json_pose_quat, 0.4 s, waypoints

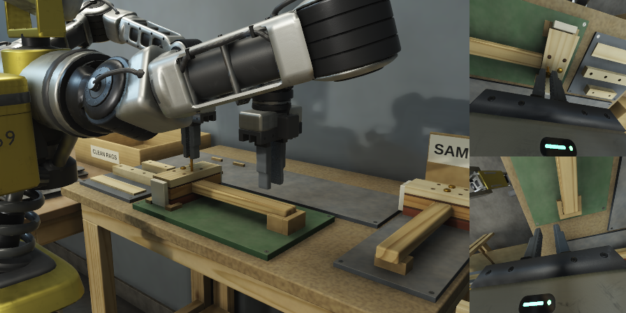R 287 -276 985, 1 0 -100, 100 -2 1, 24. L 349 -12 977, 0 0 -100, 0 100 0, 10. Base. Camera -303 -725 1220, 72 65 -26, 67 -75 -1
{"right": {"position": [0.287, -0.276, 0.985], "rotation": [0.002, 0.713, 0.702, 0.002], "gripper": 0.024}, "left": {"position": [0.349, -0.012, 0.977], "rotation": [0.001, -0.001, 1.000, 0.001], "gripper": 0.010}, "base": [0.000, 0.000, 0.000]}

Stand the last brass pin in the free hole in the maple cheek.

{"right": {"position": [0.288, -0.277, 0.985], "rotation": [0.002, 0.713, 0.702, 0.001]}, "left": {"position": [0.349, -0.012, 0.973], "rotation": [0.001, -0.001, 1.000, 0.000], "gripper": 0.025}}
